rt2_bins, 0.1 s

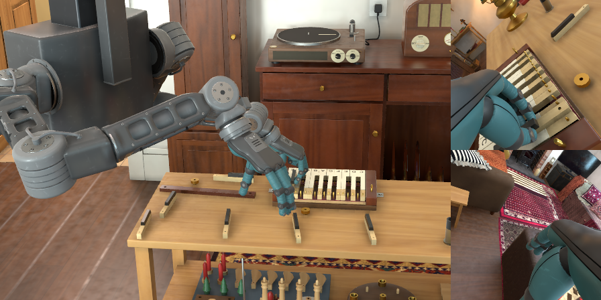R 588 -61 345, 0 0 -100, 100 0 0, 96, tips 15 -12 123, 21 106 124, 4 106 125, -13 107 122. L 227 533 61, -1 9 -100, -86 -51 -3, 7, tips 15 -36 124, 24 -59 125, 6 -58 125, -10 -43 56. Base. Camera 1409 -1121 1019, -60 69 -39, 76 64 -4

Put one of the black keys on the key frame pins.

0 128 128 128 128 128 128 0 128 128 128 128 128 128 128 128 128 128 128 128 128 128 127 128 128 128 255 128 129 128 128 128 128 128 128 128 128 128 128 128 128 128
